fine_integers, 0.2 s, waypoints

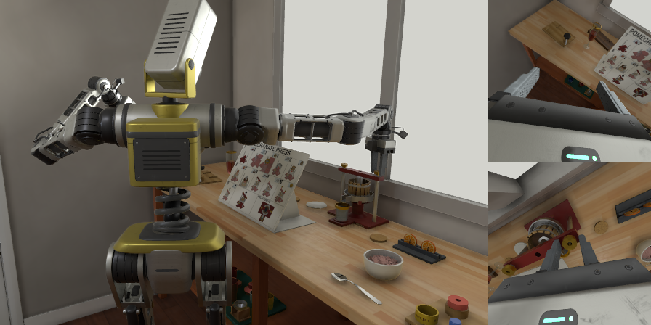R 304 -704 211, 0 0 -100, -95 -30 0, 35. L 515 214 380, 63 -44 -64, -58 -82 0, 110. Base. Camera -1060 -171 551, 98 -3 -22, -3 -100 0
30368,-70400,21110,-25274,18586,-17,3527,51493,21434,38003,25169,-7988,11735,11000,0,0,0

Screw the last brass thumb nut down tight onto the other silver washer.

30346,-70442,21142,-28910,12175,-16,3527,51501,21431,38001,25170,-7988,11735,11000,1,2,2
